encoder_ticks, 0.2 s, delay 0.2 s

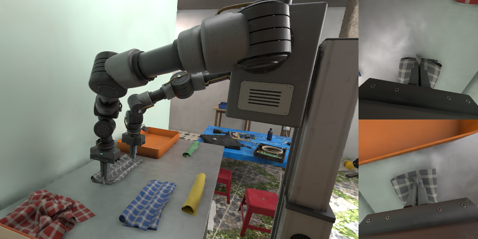R joints 74 -13 -136 25 -54 27 47, 623 -72 31, 0 0 -100, -99 -14 0, 2. L joints 77 6 -120 56 -56 6 63, 592 147 31, 0 0 -100, 99 14 0, 2. Torso joints 835. Base. Camera 34 686 452, 40 -89 -21, -90 -43 8
2884,1895,506,2338,1433,2354,2577,2,2926,2121,678,2684,1408,2114,2765,2,835,0,0,2048

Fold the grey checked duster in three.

2859,1867,426,2273,1469,2426,2602,0,2915,2110,672,2652,1415,2126,2751,0,835,0,0,2048
